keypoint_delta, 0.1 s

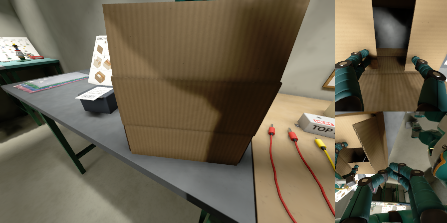R 77 -73 139, -36 93 8, -15 3 -99, 0, tips 0 -4 144, 12 4 146, -12 4 146. L 55 45 328, -5 100 1, -99 -5 15, 95, tips 0 56 147, 12 -57 148, -12 -56 148. Base. Head 7 32. Camera 252, 0 53 85, 100 0 0

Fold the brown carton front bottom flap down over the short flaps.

R500501500501499505499499496t500500499i500500499m500500499 L500502500491499502509500498t500506499i500496499m500494499 B500500500
